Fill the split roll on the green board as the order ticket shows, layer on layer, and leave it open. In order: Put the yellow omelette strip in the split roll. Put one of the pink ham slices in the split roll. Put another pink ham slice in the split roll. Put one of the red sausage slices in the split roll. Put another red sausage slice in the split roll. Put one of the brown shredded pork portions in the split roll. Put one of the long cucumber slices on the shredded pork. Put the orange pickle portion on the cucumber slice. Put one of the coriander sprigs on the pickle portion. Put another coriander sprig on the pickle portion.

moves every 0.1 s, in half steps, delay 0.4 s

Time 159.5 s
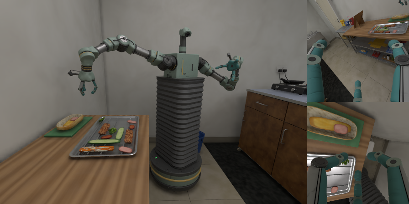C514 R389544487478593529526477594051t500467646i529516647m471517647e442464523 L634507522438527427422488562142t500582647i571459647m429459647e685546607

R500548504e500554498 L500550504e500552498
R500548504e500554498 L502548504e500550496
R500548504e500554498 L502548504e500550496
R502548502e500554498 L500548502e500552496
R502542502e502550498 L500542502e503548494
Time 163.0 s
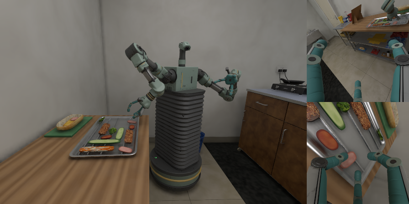C514 R465579484429571499463465586051t500467646i529516647m471517647e467480497 L634533522438527427422488562142t500582647i571459647m429459647e685572607

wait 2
R489516505500496500500t500501500i497499499m503498499
R479536506500494500500t500503500i495497499m505497499
R473550509500494500500t500501500i497499500m502499500
R475548507500496500500t500503499i496498499m503498499
R485536504t500500501i502501501m498501501
R494524503498498500500t500500501
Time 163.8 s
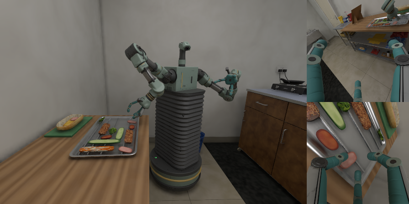C514 R464581484430571498462465586049t500467646i528516646m472516646e467481497 L634533522438527427422488562142t500582647i571459647m429459647e685572607

R500512502m498501501
R500504504i501501500
hold
Rt500505500i495498500m504498500
Rt500506500i492495500m509495500
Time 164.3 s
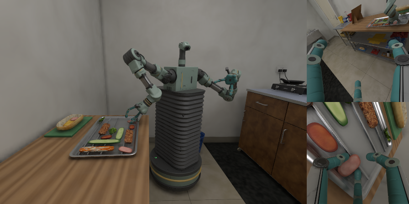C514 R460590484430571496460465585046t500469647i527515647m473516647e464489495 L634533522438527427422488562142t500582647i571459647m429459647e685572607

Rt500506500i495497500
Rt500500499i495497499m499500499
Rt500504499m503496498
Rt500506498i496498498m505494497
R500496502
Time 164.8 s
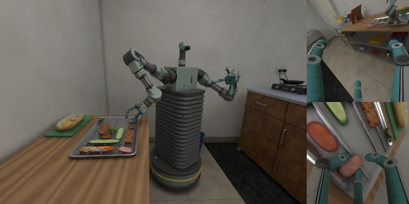C514 R460590485430571496460465585039t500472647i522513647m475516648e464489495 L634533522438527427422488562142t500582647i571459647m429459647e685572607

R500490502
R500480502
R500464502
R500450502
R500440502500500500500
